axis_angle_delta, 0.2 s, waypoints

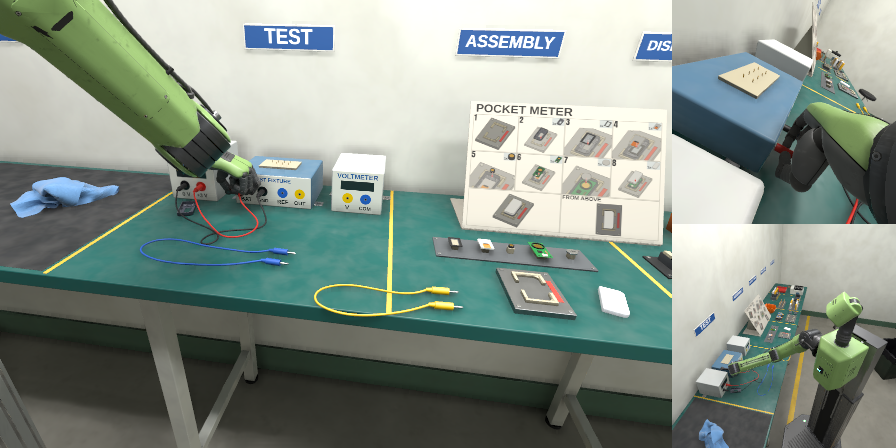R 369 -562 31, 9 -18 -98, -72 -70 6, 0, tips 16 36 106, 19 56 108, 7 45 62, -10 43 56. Base. Camera -421 -208 367, 69 -58 -44, -63 -78 3

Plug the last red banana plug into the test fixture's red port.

position: 1.2 -0.6 0.0; rotation: 0.58 -0.59 0.56 1.0; thumb: 0.4 2.1 -1.5; index: 0.5 -2.1 -1.7; middle: 0.0 0.0 0.0; ring: 0.0 0.0 0.0
